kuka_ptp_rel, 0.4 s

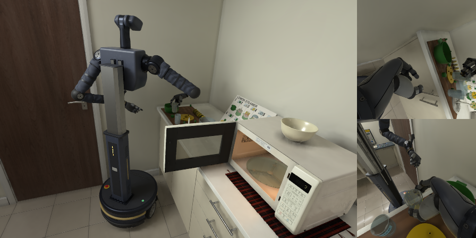R joints 25 55 -39 88 110 -98 -51, 327 -285 130, -67 6 -74, 8 100 1, 42, tips 15 18 124, 24 75 125, 6 75 125, -10 43 56, -22 42 50. L joints -40 18 -19 118 62 -31 39, 240 8 61, -1 -98 -18, -84 -9 53, 10, tips 15 -30 124, 15 -64 125, 6 -44 74, -10 -40 66, -22 -39 59. Torso joints 906. Base. Camera -1109 -837 701, 86 30 -41, 36 -93 6

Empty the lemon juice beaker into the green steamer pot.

R: PTP_REL {A1 -5.70, A2 1.51, A3 -1.71, A4 -1.91, A5 0.83, A6 1.05, A7 -3.97}
R: GRIP(27.4)
L: PTP_REL {A1 0.00, A2 0.00, A3 0.06, A4 0.09, A5 -0.05, A6 -0.10, A7 0.11}
